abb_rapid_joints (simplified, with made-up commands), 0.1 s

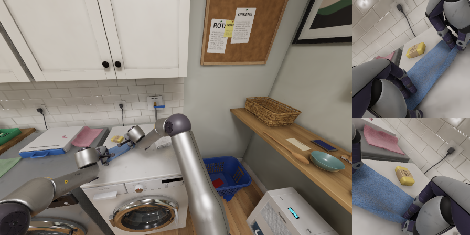R joints 5 40 99 -121 18 110, 692 -265 31, 16 -2 -99, 98 -14 16, 3, tips 16 37 137, 23 54 138, 6 59 138, -12 53 134. L joints -26 60 81 -93 17 85, 687 -104 21, 15 -6 -99, -93 34 -16, 32, tips 16 -27 137, 25 -76 138, 5 -76 138, -14 -77 134. Camera 34 -63 619, 61 -61 -51, -70 -71 0
T_ROB_R: MoveAbsJ [4.9,40.0,99.3,-120.7,18.3,109.5], v10, fine, tool0;
T_ROB_R: g_MoveTo 2.5;
T_ROB_R: Set_thumb [16.4,37.4,137.0];
T_ROB_R: Set_index [22.6,54.0,137.8];
T_ROB_R: Set_middle [5.5,58.8,137.9];
T_ROB_R: Set_ring [-11.9,52.9,133.6];
T_ROB_L: MoveAbsJ [-26.0,60.0,81.5,-92.9,17.5,85.0], v10, fine, tool0;
T_ROB_L: g_MoveTo 32.5;
T_ROB_L: Set_thumb [16.4,-27.0,137.1];
T_ROB_L: Set_index [24.7,-76.1,137.9];
T_ROB_L: Set_middle [5.5,-75.9,137.7];
T_ROB_L: Set_ring [-14.1,-76.9,133.6];

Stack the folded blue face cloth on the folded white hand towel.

T_ROB_R: MoveAbsJ [4.8,40.0,99.2,-120.4,18.3,109.3], v20, fine, tool0;
T_ROB_R: g_MoveTo 0.0;
T_ROB_R: Set_thumb [20.4,71.0,123.0];
T_ROB_R: Set_index [20.6,35.0,128.8];
T_ROB_R: Set_middle [5.5,48.2,132.8];
T_ROB_R: Set_ring [-12.4,53.3,133.6];
T_ROB_L: MoveAbsJ [-25.8,60.3,81.3,-94.0,17.4,86.0], v50, fine, tool0;
T_ROB_L: g_MoveTo 33.2;
T_ROB_L: Set_thumb [17.2,-26.8,137.6];
T_ROB_L: Set_index [25.2,-76.7,138.2];
T_ROB_L: Set_middle [5.5,-75.6,137.7];
T_ROB_L: Set_ring [-13.7,-77.0,133.6];
